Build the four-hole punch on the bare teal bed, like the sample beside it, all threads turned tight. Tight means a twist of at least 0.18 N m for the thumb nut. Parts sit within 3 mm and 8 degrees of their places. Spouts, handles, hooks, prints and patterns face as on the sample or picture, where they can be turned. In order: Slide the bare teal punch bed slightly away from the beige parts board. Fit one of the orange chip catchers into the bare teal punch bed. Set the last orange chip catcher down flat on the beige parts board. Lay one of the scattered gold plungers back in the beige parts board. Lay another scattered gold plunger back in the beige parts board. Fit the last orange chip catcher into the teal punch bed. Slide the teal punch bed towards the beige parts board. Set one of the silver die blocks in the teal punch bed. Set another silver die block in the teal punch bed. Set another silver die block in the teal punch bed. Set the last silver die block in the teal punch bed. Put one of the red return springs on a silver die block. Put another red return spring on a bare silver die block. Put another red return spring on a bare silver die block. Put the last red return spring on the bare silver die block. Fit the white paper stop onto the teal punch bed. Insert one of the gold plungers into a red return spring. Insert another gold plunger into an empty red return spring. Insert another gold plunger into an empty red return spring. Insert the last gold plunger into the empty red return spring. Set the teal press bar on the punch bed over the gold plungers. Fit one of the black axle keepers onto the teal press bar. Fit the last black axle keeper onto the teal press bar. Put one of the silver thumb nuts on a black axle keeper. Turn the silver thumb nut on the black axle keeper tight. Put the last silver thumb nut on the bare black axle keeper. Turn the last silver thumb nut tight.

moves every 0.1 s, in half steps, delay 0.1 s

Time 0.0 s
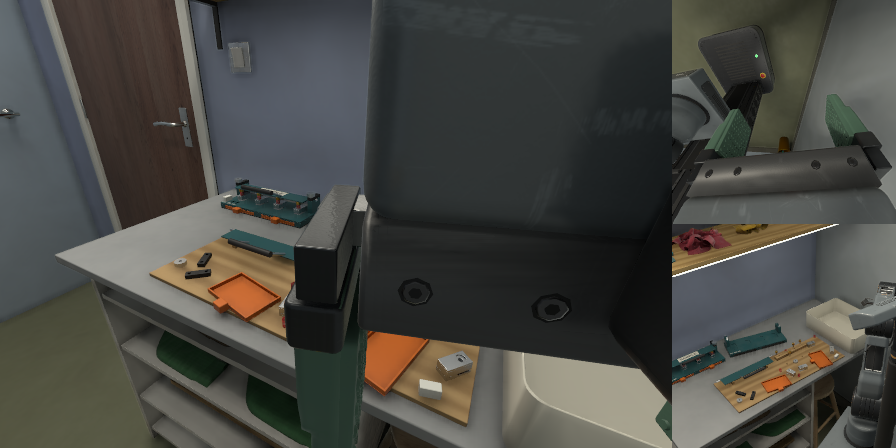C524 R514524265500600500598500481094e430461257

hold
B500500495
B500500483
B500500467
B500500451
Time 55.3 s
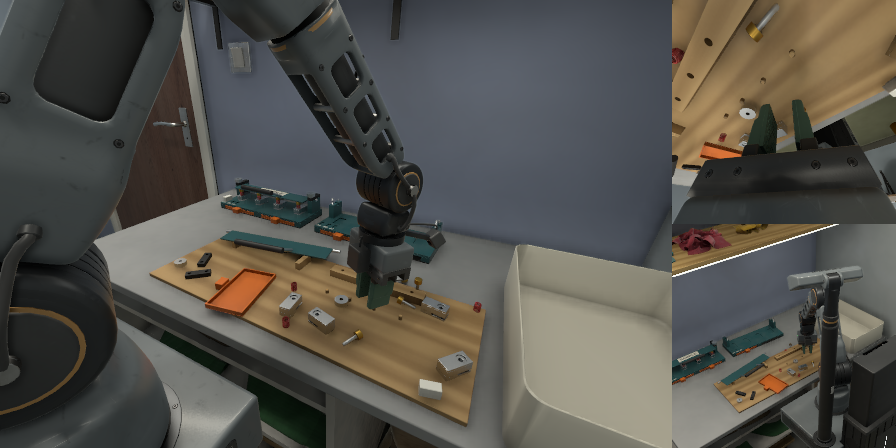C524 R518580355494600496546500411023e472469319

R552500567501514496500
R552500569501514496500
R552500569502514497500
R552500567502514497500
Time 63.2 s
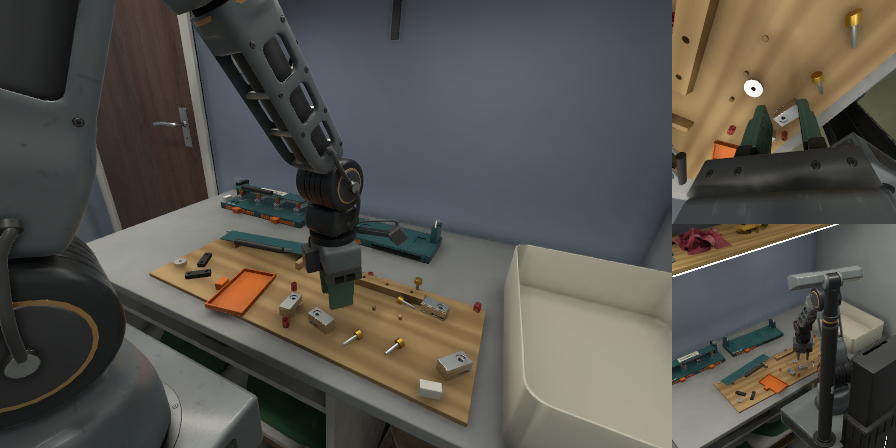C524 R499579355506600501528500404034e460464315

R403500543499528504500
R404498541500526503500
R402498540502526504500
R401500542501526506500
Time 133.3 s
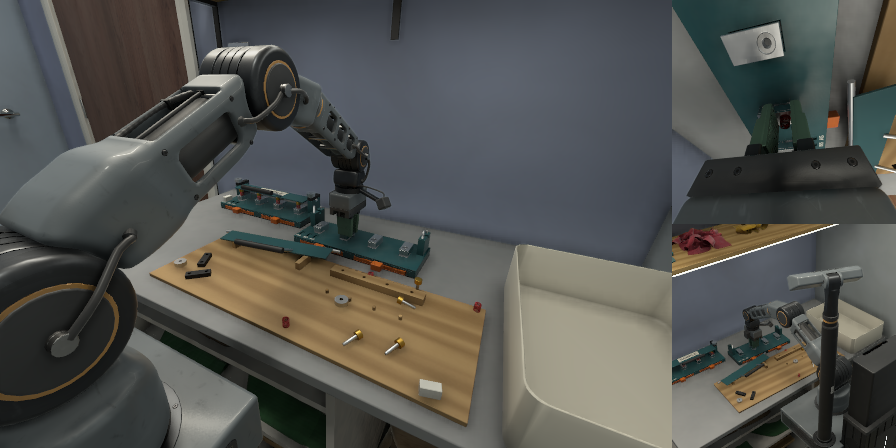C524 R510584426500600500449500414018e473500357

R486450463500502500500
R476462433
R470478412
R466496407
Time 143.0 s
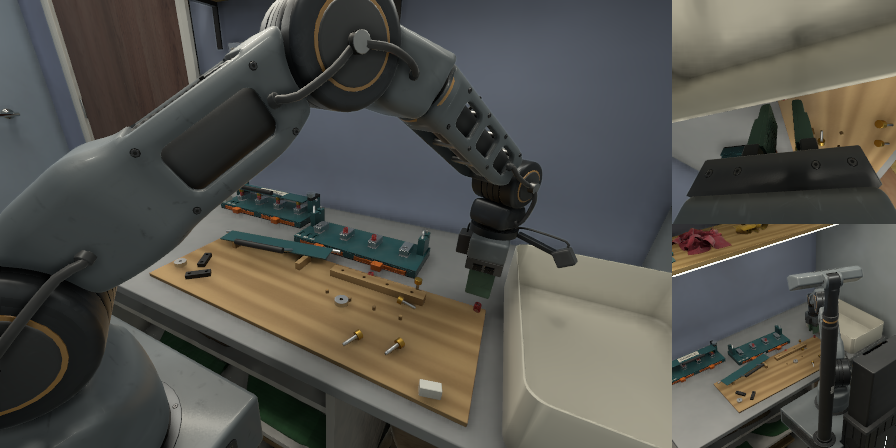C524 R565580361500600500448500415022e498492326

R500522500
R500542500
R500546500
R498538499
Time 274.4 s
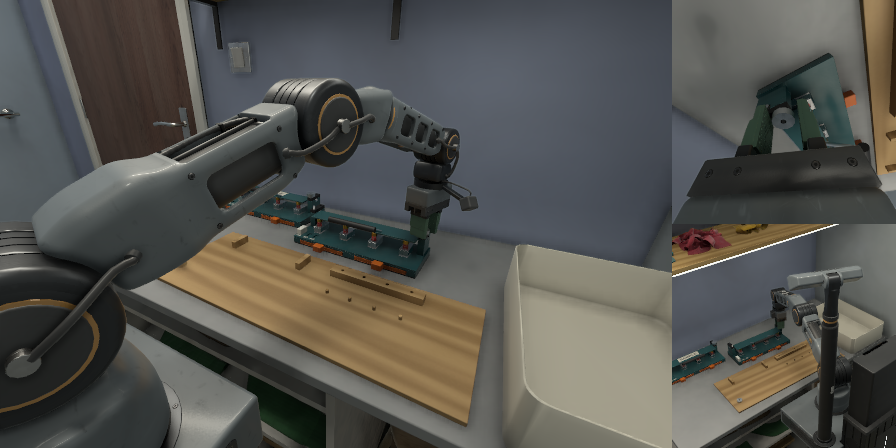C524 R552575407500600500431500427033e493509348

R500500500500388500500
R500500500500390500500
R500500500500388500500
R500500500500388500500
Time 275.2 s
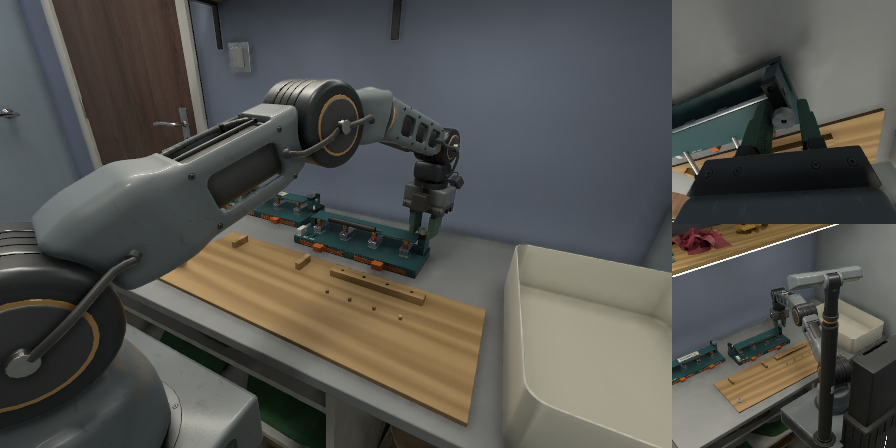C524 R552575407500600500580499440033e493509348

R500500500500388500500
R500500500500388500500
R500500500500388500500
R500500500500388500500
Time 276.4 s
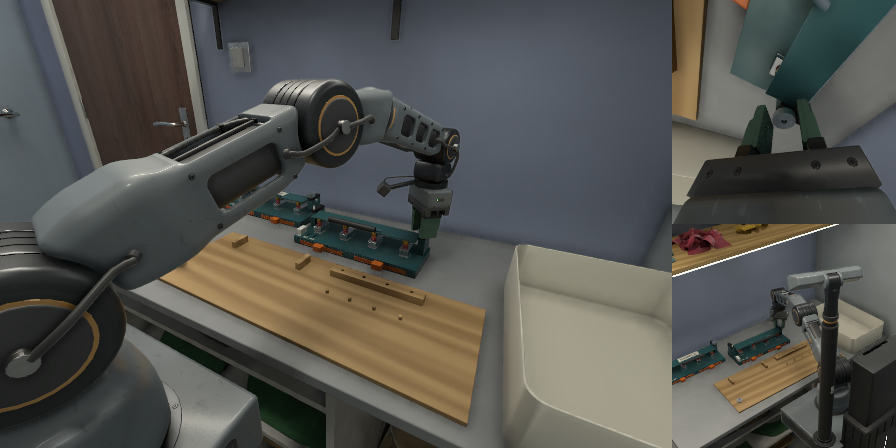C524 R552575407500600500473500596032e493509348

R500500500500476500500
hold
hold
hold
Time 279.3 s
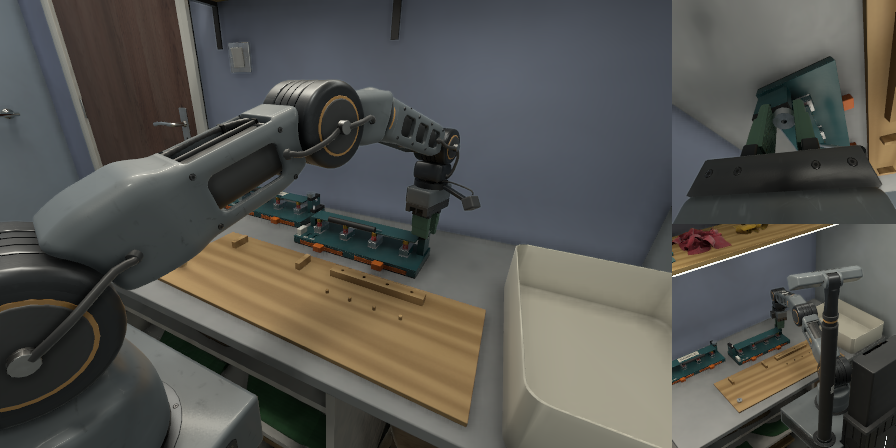C524 R552575407500600499421500438024e493509348

R500498500500612500500
R500498500500612500510
R500498500500612500508
R500498500500602500500
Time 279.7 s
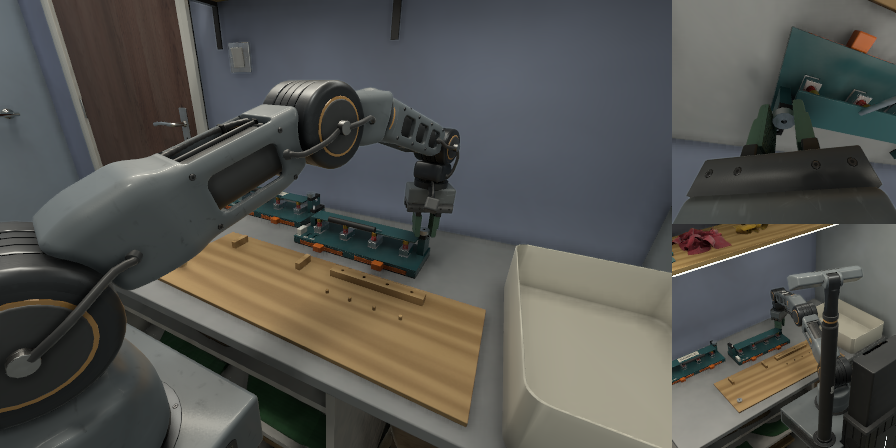C524 R552575407500600499401500517024e493509348

R500498500500566500500
R500498500500524500500
hold
hold
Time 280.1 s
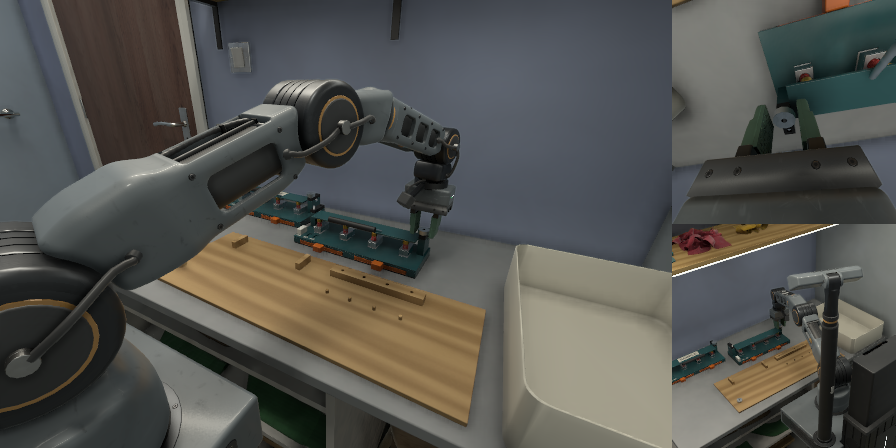C524 R552575407500600500416500554032e493509348

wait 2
R500500500500458500500
R500500500500416500500
R500500500500400500500
R500500500500402500500
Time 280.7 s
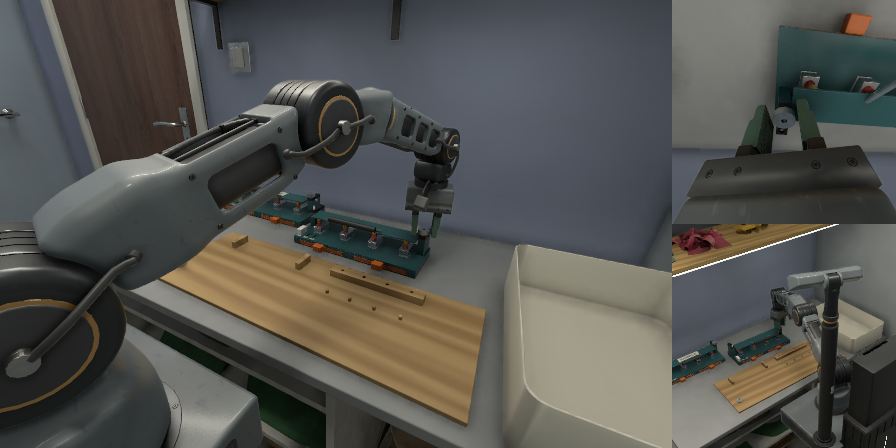C524 R552575407500600499401500517032e493509348

R500500500500400500500
R500500500500398500500
R500500500500398500500
R500502500500400500500
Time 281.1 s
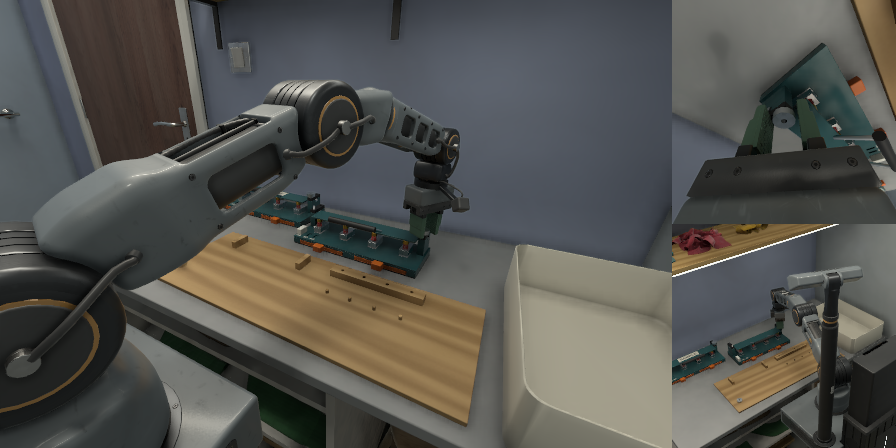C524 R552575407500600499416500445032e493509348

R500502500500400500500
R500502500500400500500
R500500500500400500500
R500500500500400500500
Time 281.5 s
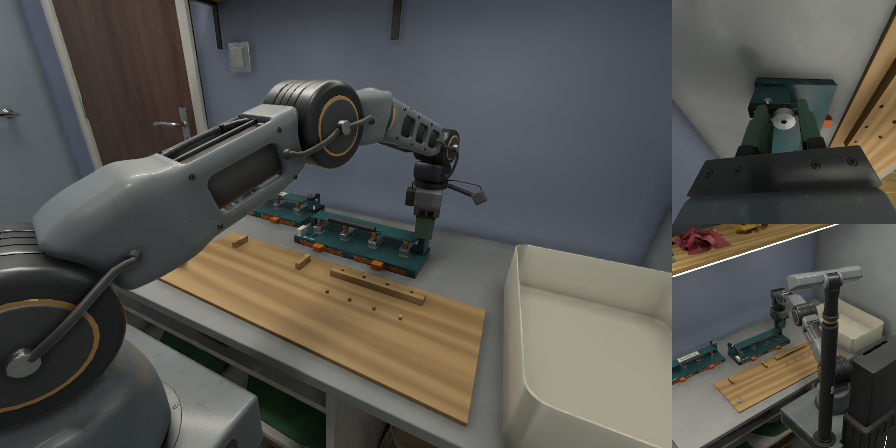C524 R552576407500600500477500403032e493509348

R500500500500400500500
R500500500500402500500
R498500499500402500500
R498500499500398500500
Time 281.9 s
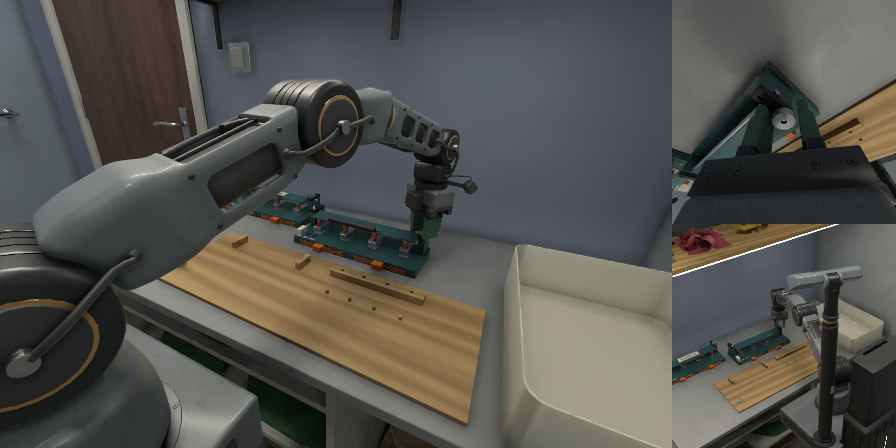C524 R552576407500600500550500413032e493509348

R500498500500400500500
R502498501500400500486
R500500500498400499500
R500502500498406499500
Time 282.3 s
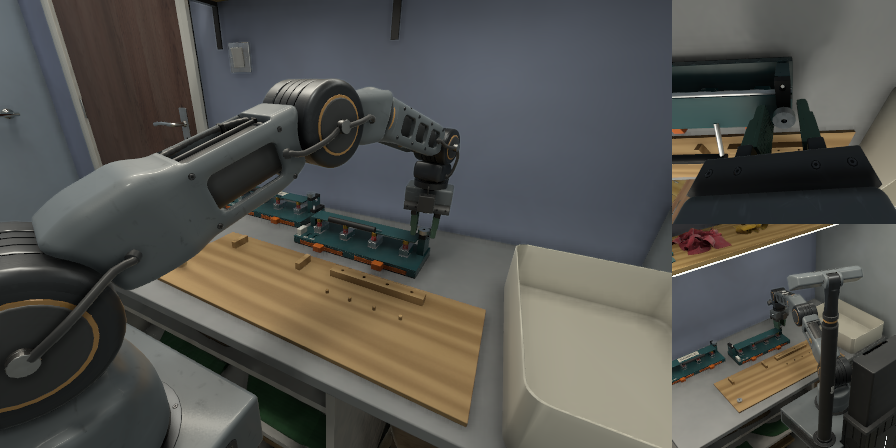C524 R552575407500600500595500470032e493509348

R500500500500440500500
hold
hold
hold
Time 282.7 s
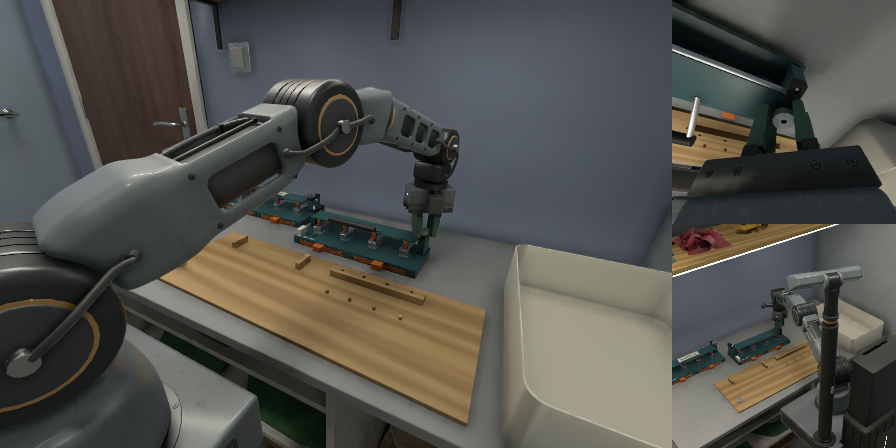C524 R552576407500600500600500505024e493509348

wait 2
R500500500500546500500
R500500500500592500500
R500500500500612500500
R500500500500606500500
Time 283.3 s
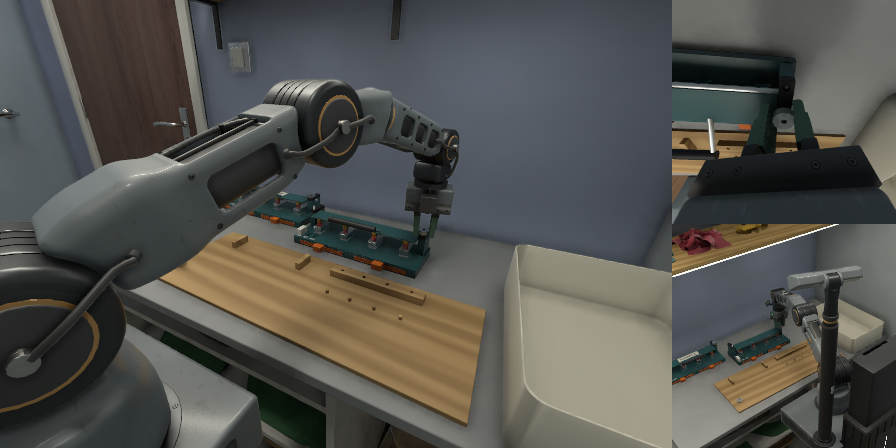C524 R552576407500600499593499463024e493509348

R500500500500458500500
hold
hold
hold
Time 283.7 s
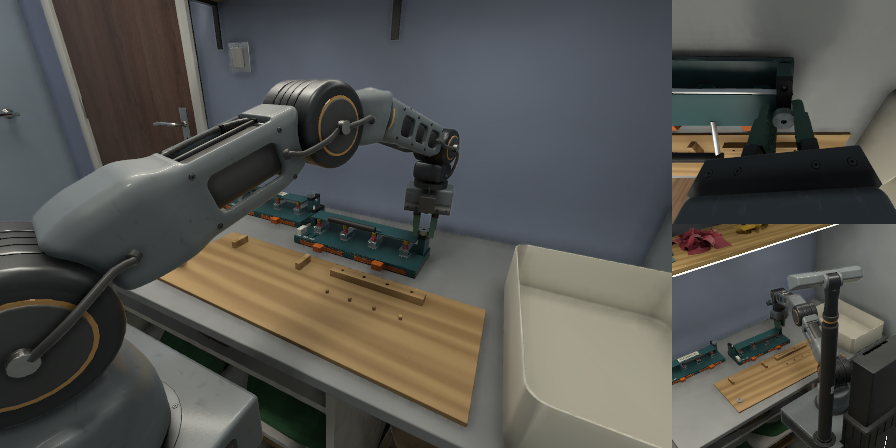C524 R552576407500600500595499469023e493509348

hold
R500500500500506500490
R500500500500510500500
R500500500500510500500
hold
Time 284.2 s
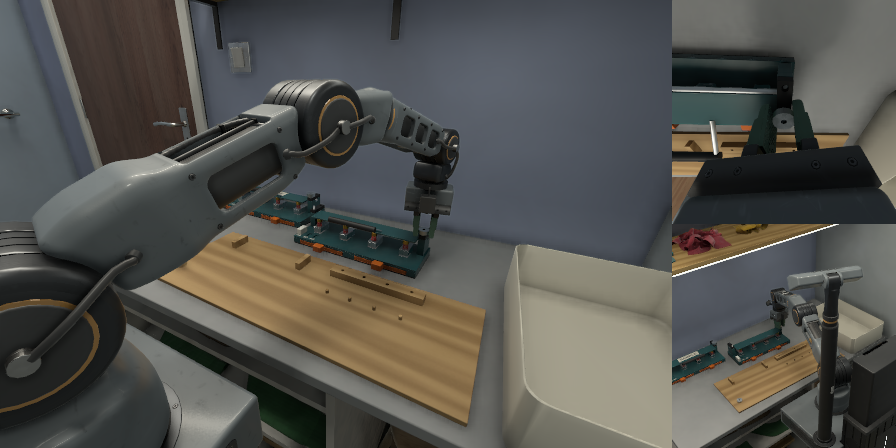C524 R552576407500600500595499468023e493509348

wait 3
R500500500500502500510
R500500500500502500507
hold
hold
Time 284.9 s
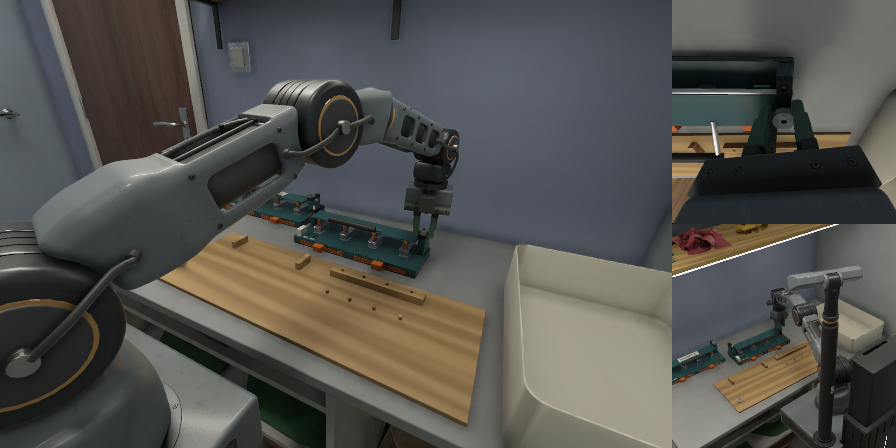C524 R552576407500600500594499466023e493509348

hold
hold
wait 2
R497474500
R488450499500500500506
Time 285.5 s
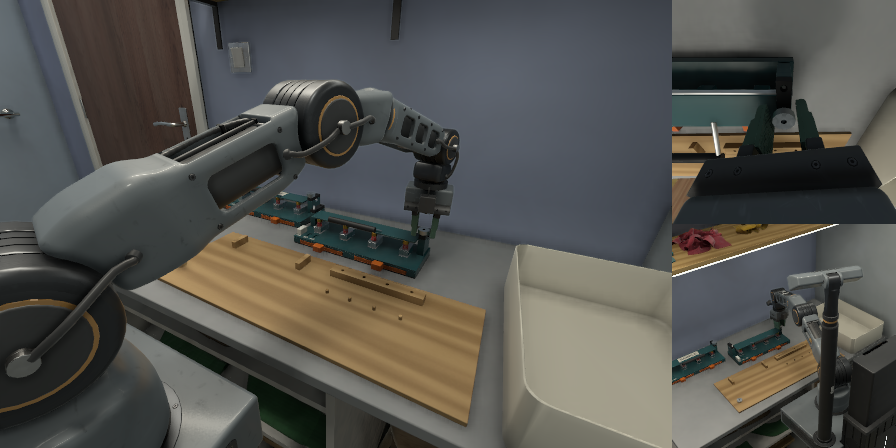C524 R552576407500600500594499465030e493509348

R452448496500496500500
R415462494500492500500
R395478494500492500500
R392494491500492500500
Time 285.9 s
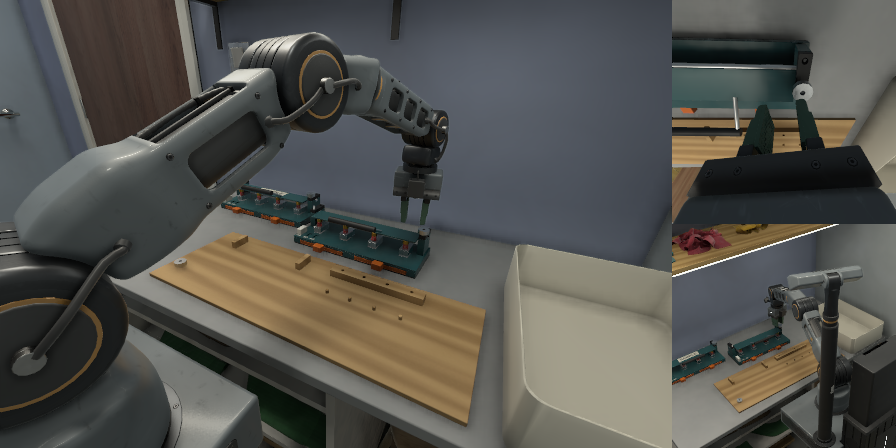C524 R543566406501600500595499468034e486496346

R392502491499492502500
R389502492499490502500
R389504492499490502500
R389506492500492500500
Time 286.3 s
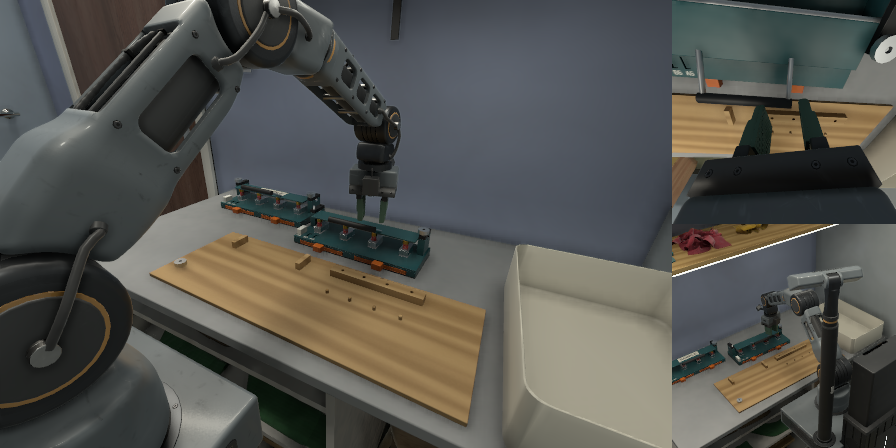C524 R519565405501600500597499474036e473482341

R389506492500492500500
R391506493499490502500
R391508493500490503500
R391510493500490503500
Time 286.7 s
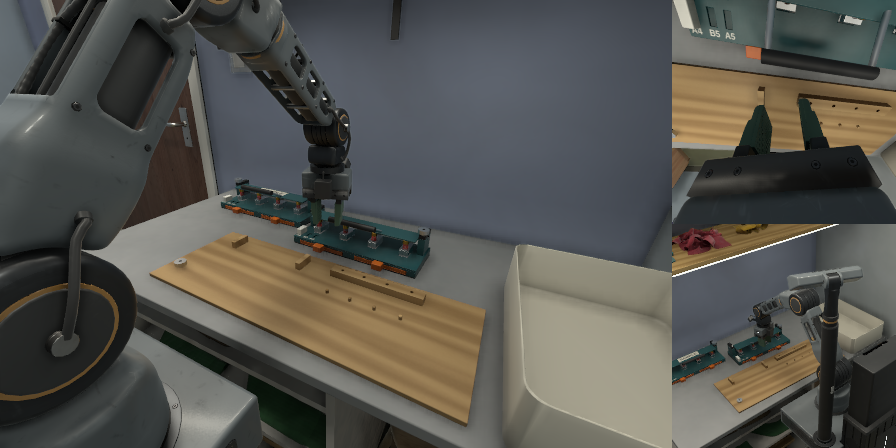C524 R495567403501600500598499481036e462474337

R389512492499492502500
R392512491500492500500
R391514493500490500500
R391514493499490502500
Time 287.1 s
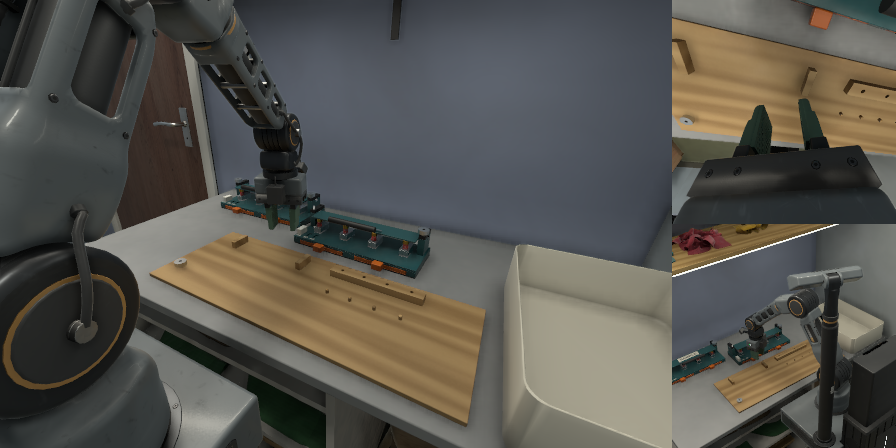C524 R471569401501600500599499488036e452470335

R393516494500492503500
R391516493500492503500
R391516493500490500500
R391518493500490500500
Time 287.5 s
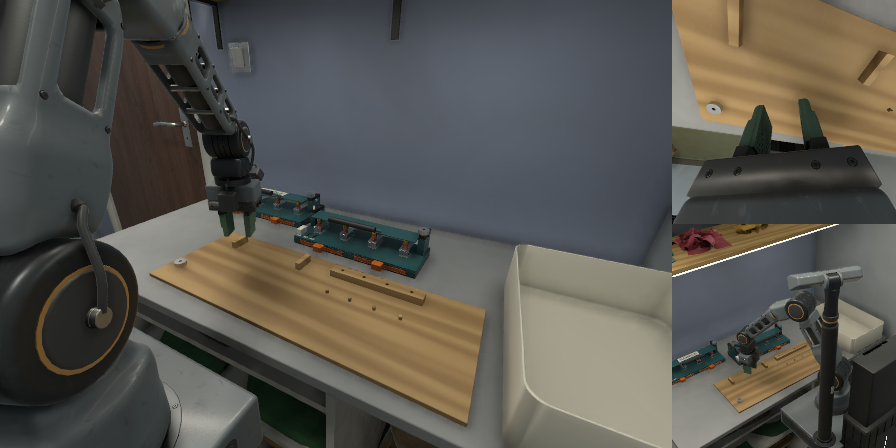C524 R447573400500600500600500494036e443469334

R391522493
R397524492
R417528496
R441530497
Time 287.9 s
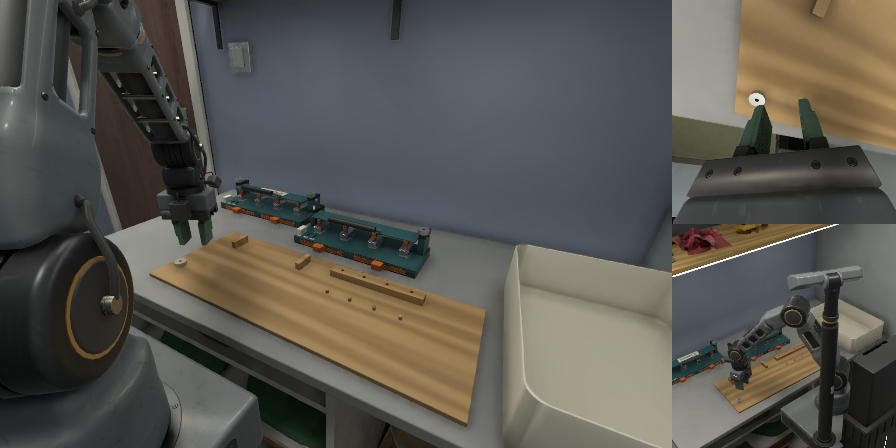C524 R424577398501600500600499499036e434470336

R470520499
hold
hold
hold
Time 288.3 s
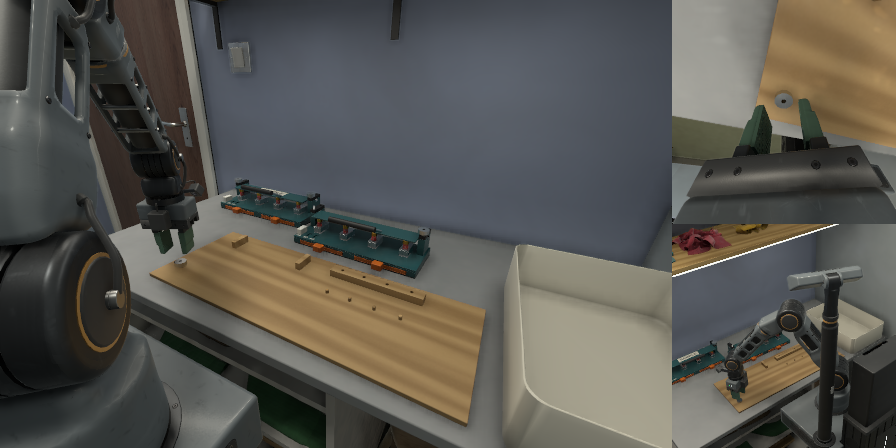C524 R415581398501600500600499499036e430472338

hold
hold
R500522500
R498544499499502502500
R498548499
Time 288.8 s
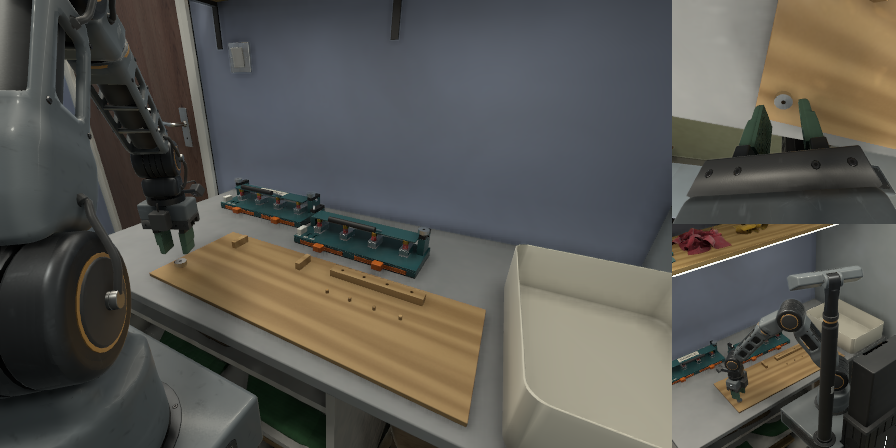C524 R416583398500600500600500499036e430473339

R500536500
R500520500
hold
hold
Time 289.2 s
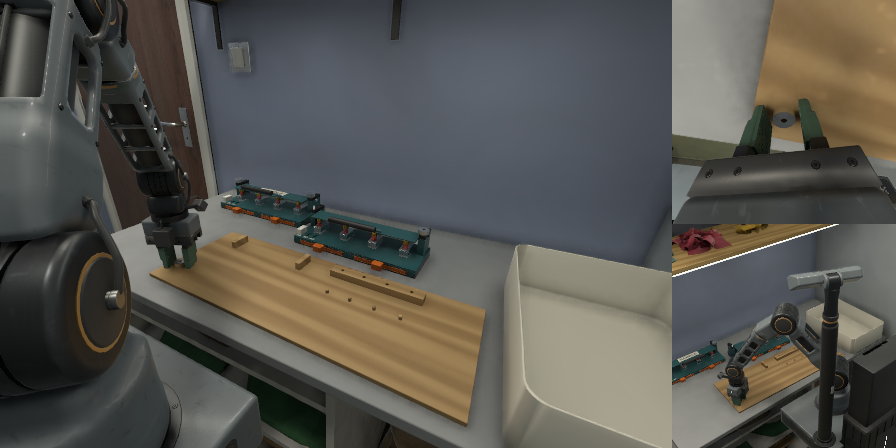C524 R415591398500600499600500498036e429477344

R500500500500500500483
hold
hold
hold
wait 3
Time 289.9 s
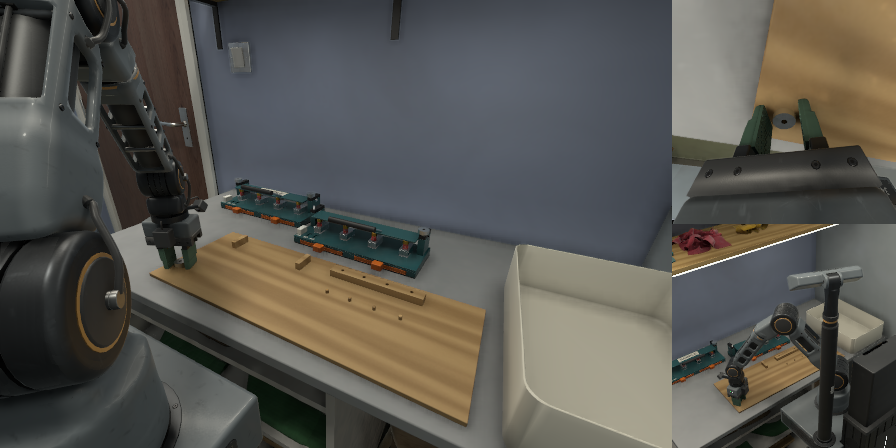C524 R415591398500600499600500498031e429477344

hold
hold
hold
R504474501500478500500
R511450506501456498500
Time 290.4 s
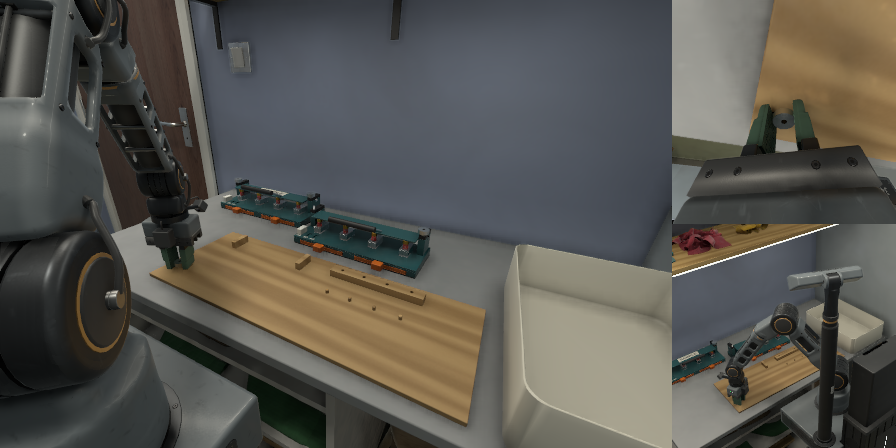C524 R415591398500600499600500500024e429477344

R534438522501450498500
R560442540500450500500
R580454553499448502500
R588464559500448500500
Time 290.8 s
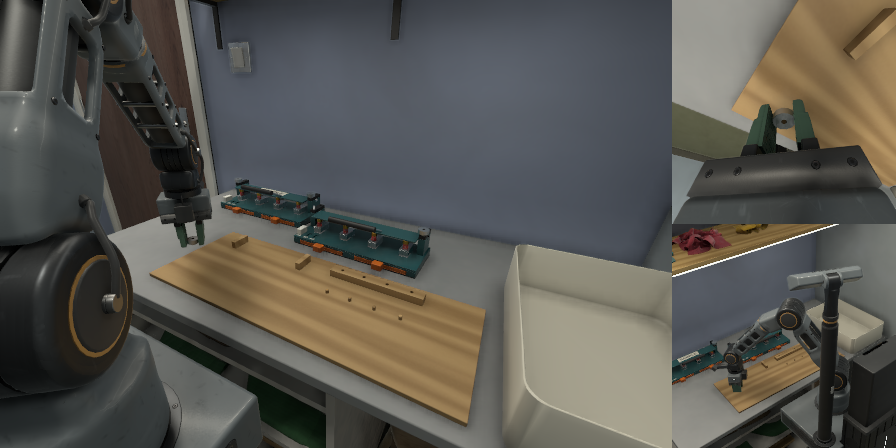C524 R425578404500600500593500537024e434473340

R590472561501448498500
R590476561501448498500
R590480561501448498500
R590482561501448498500
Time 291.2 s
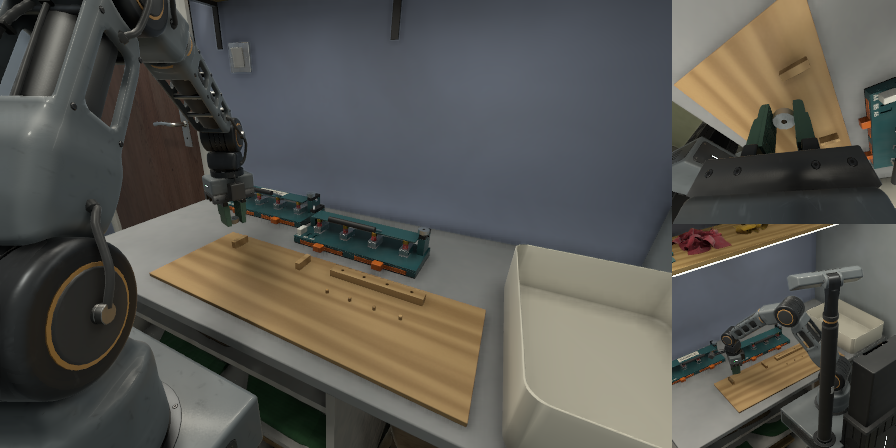C524 R444572417500600500572501569024e442476344

R591482562500448500500
R591486562500450500500
R591490562501450498500
R591492562501448498500
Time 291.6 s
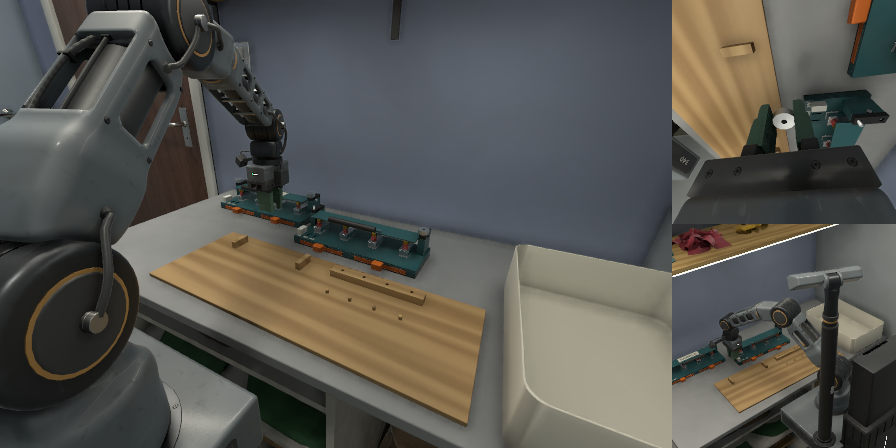C524 R464568430500600499541501591024e450483352

R591496562501448498500
R585502560501448498500
R566510545500448500500
R546518532500452500500
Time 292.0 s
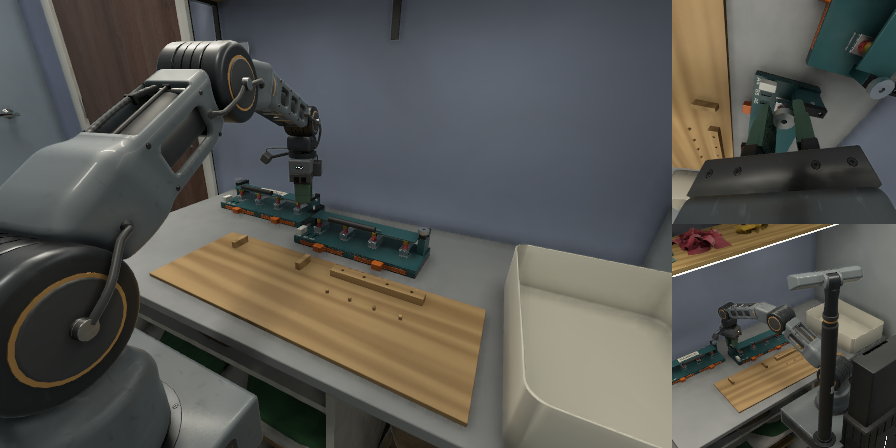C524 R483568443500600499503501600024e459498362

R522514517503470500500
hold
R498500499500498500500
hold
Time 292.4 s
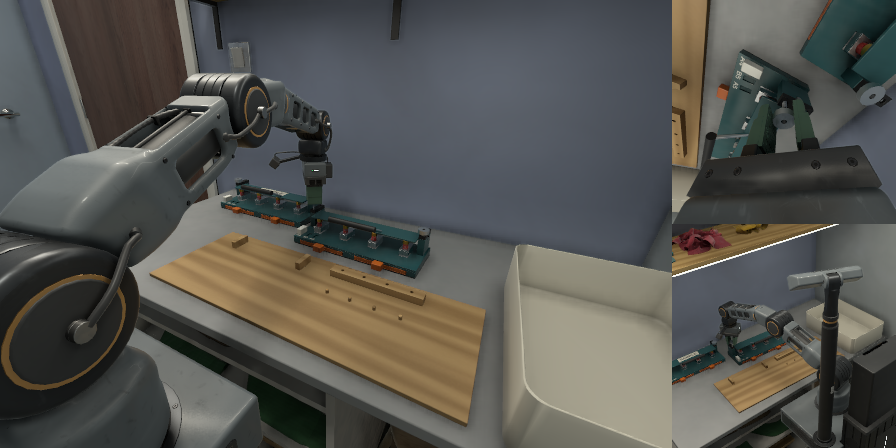C524 R488570446500600500485500599024e463507365

R500500500
hold
R500500500
R499504502
R499506502
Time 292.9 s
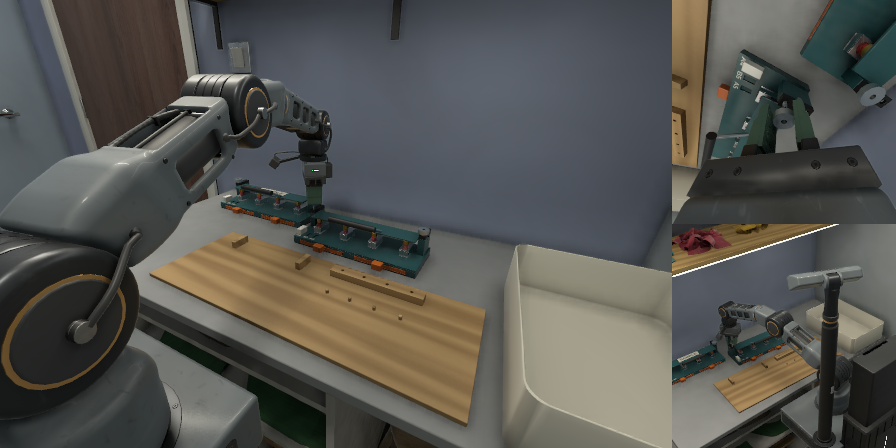C524 R488570446500600500484500599024e463507366

R500508500
R500508500
R500510500
R500512500
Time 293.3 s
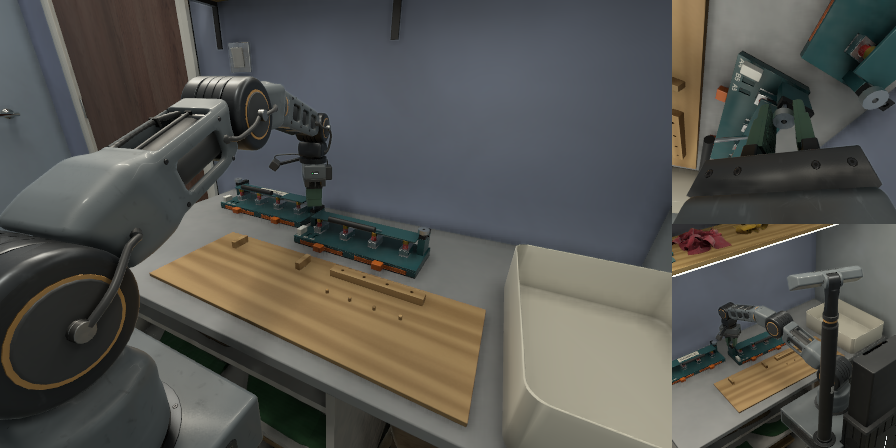C524 R487572446500600499484501599024e463508366

R500512500
R500510500
R500506500
hold
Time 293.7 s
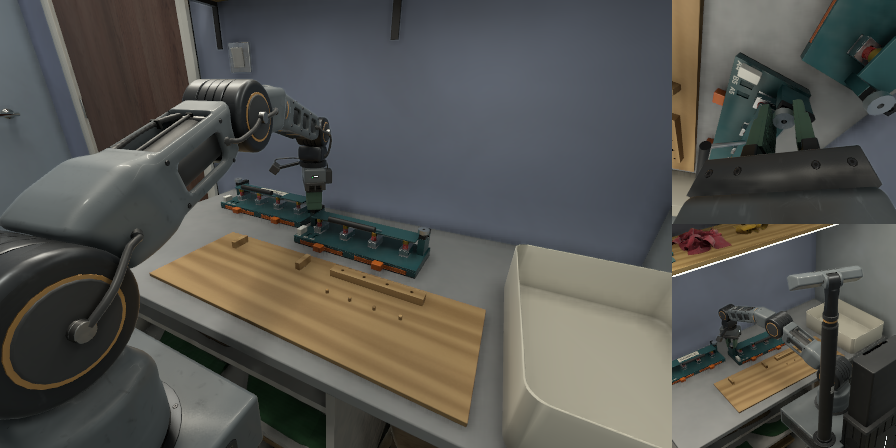C524 R487575446500600500485500599024e463509366

hold
R500502500500546500500
R500502500500592500500
R500502500500610500500
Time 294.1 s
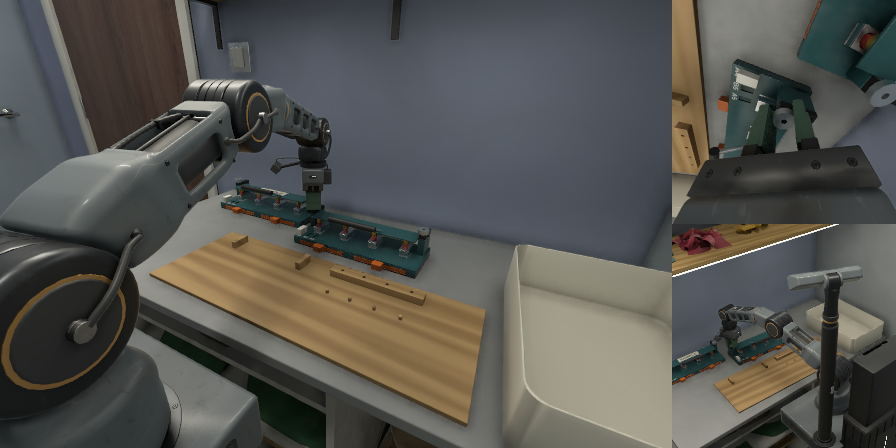C524 R487575446500600500508500600024e463509366

R501502498500608500500
R501502498500610500500
R501502498500610500500
R501502498500612500500
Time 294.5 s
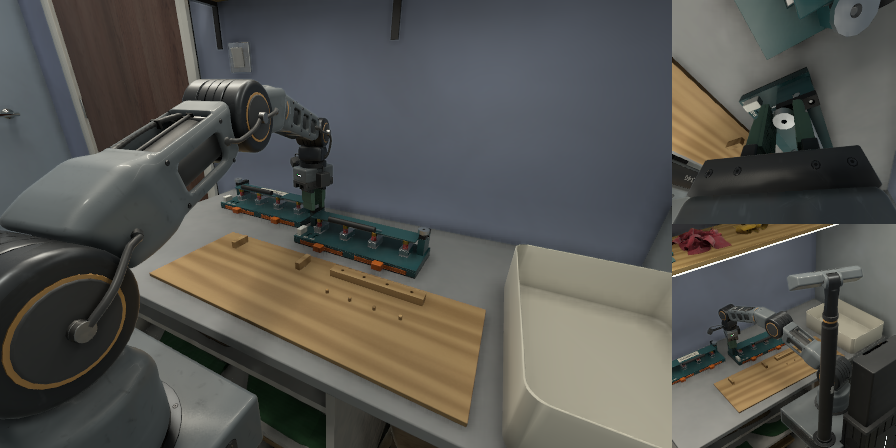C524 R487575446500600500578500562024e463509366

R501502498500610500500
R501502498500610500500
R500502497500608500500
R498502499500608500500
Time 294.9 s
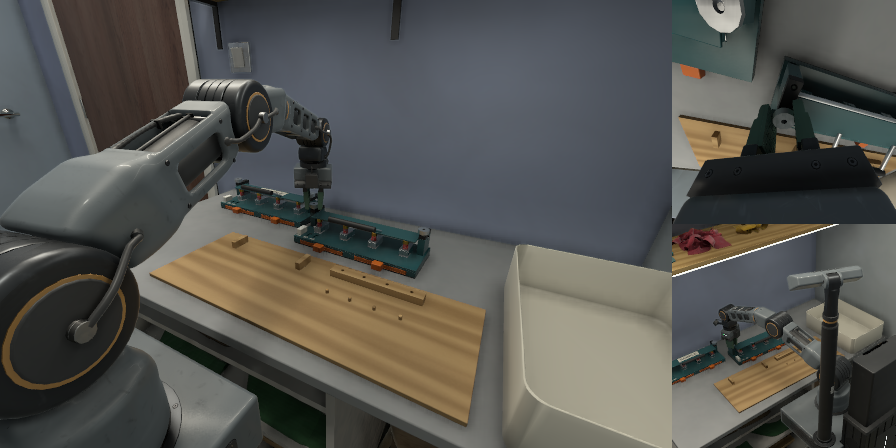C524 R488575446500600500599500485024e463509366

R498502499500610500500
R498502499500612500500
R498502499500610500500
R498502499500610500500
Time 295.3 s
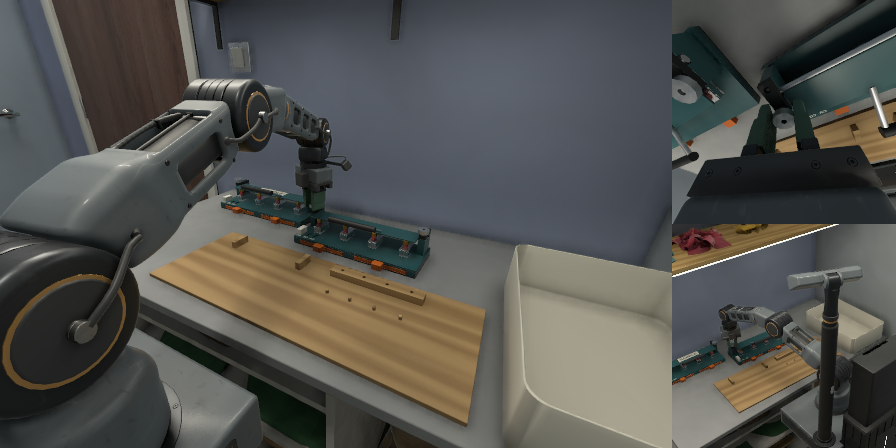C524 R488575446501600500556500417024e463509366

R498502499500610500500
R498502499500610500500
R498502499500610500500
R498502499500610500500
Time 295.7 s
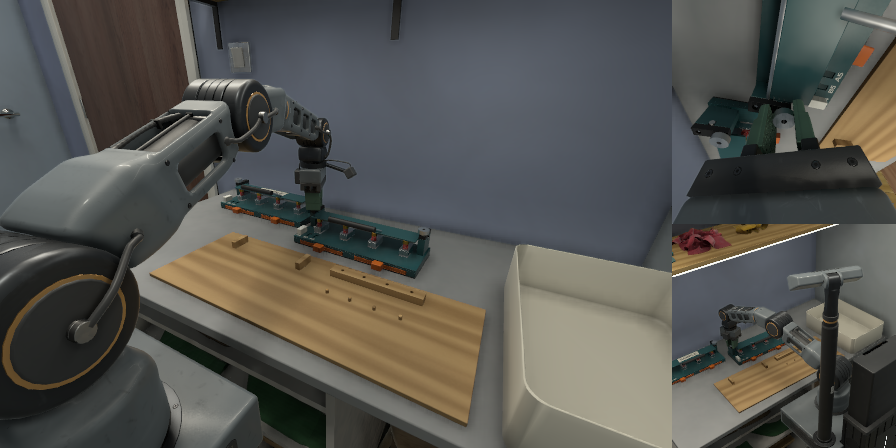C524 R488575446501600500478500402024e463509366

R500502500502610501500
R500502500502610501500
R500502500500610500510
R500502500500610500508
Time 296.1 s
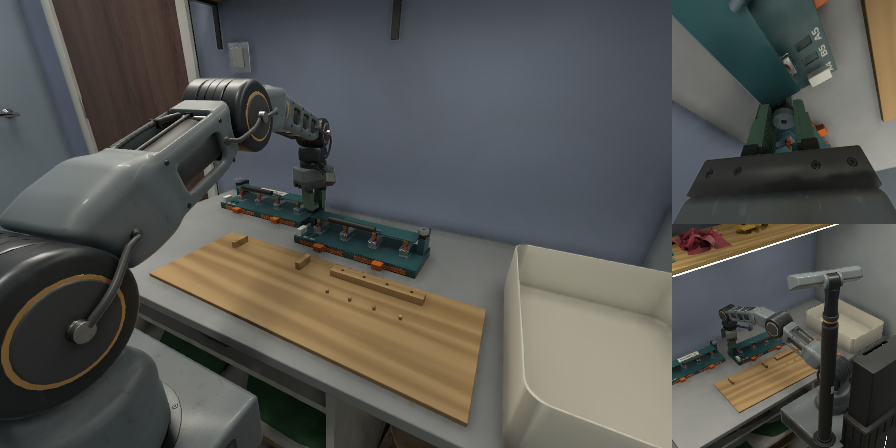C524 R488575446500600500414500450024e463509366

R499502502500604500500
R499502502500564500500
hold
hold
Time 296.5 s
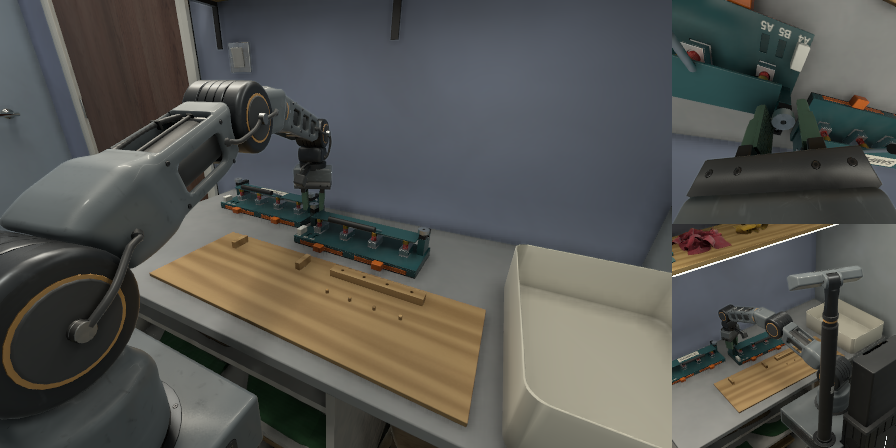C524 R487575446500600500400500507032e463509366

R501498498500500500500
hold
hold
hold
R500500500500454500500
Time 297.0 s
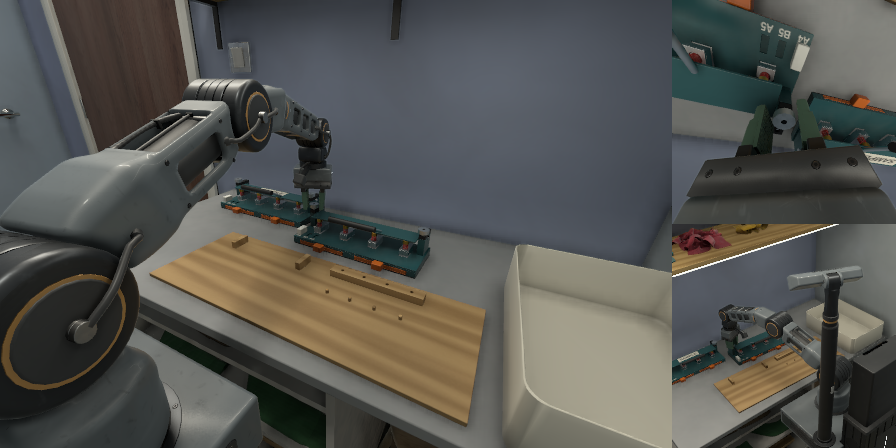C524 R488575446500600500400501508032e463509366

R500500500500406500500
R500500500500388500500
R500500500500390500500
R500500500500390500500
